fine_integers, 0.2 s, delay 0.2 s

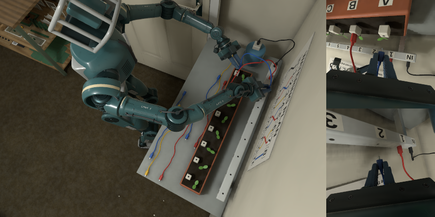R 775 -147 1010, 84 22 -50, -26 97 0, 14. L 680 24 964, 50 -71 -50, 82 57 1, 14. Base. Camera 389 -638 2026, -11 39 -92, 99 -4 -13
77543,-14710,100992,-2689,20839,1605,1444,68011,2426,96363,9984,18989,-5690,1444,0,0,0

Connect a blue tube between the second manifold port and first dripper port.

77440,-14583,100350,-2696,20841,1583,12,67781,2522,95758,9999,18997,-5679,0,1,1,0
